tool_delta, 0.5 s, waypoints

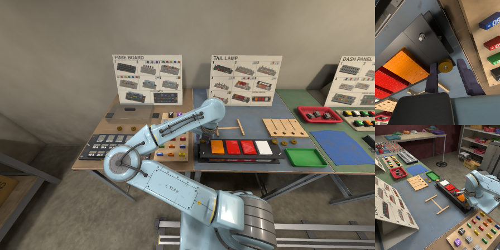R 87 504 339, -1 100 0, -92 -1 40, 35. Base. Camera 576, 0 76 66, 100 0 0

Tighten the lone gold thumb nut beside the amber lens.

R486509500500501371500 B500500500
